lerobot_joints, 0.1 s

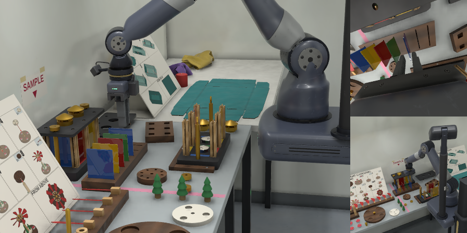R joints -17 46 78 0 56 17, 541 148 129, -1 0 -100, 0 -100 0, 20. Torso joints 536. Base. Camera 36 1616 620, 23 -93 -30, -97 -23 -3
{"j1.pos": -17.1, "j2.pos": 46.1, "j3.pos": 77.8, "j4.pos": -0.1, "j5.pos": 56.4, "j6.pos": 17.2, "grip.pos": 18, "t1.pos": 535.9, "forward.pos": 0.0, "left.pos": 0.0, "turn_left.pos": 0.0}

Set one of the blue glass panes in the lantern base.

{"j1.pos": -17.1, "j2.pos": 46.3, "j3.pos": 77.9, "j4.pos": -0.1, "j5.pos": 56.1, "j6.pos": 17.3, "grip.pos": 18, "t1.pos": 535.8, "forward.pos": 0.0, "left.pos": 0.2, "turn_left.pos": 0.0}
